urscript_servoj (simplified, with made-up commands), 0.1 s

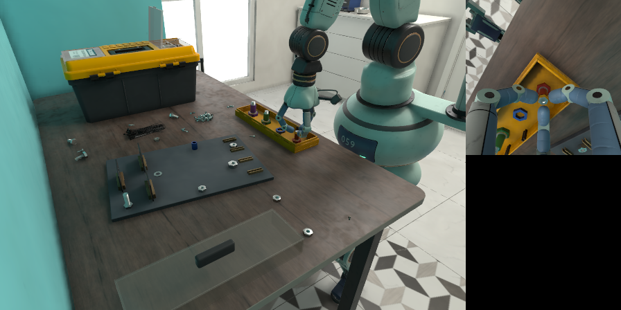R joints 9 6 144 4 18 -21, 251 -48 35, 0 -1 -100, 99 13 0, 19, tips 0 -17 132, 15 9 133, -15 9 133. Torso joints 161. Base. Camera 835 505 453, -46 -71 -53, -83 55 -1
servoj([0.1638, 0.1110, 2.5187, 0.0752, 0.3205, -0.3600])
rq_move(221)
set_thumb([0.000, -0.017, 0.132])
set_index([0.015, 0.009, 0.133])
set_middle([-0.015, 0.009, 0.133])
set_torso([0.161])
set_base([0.000, 0.000, 0.0000])

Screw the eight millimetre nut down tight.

servoj([0.1644, 0.1097, 2.5215, 0.0789, 0.3154, -0.8442])
rq_move(222)
set_index([0.015, 0.009, 0.132])
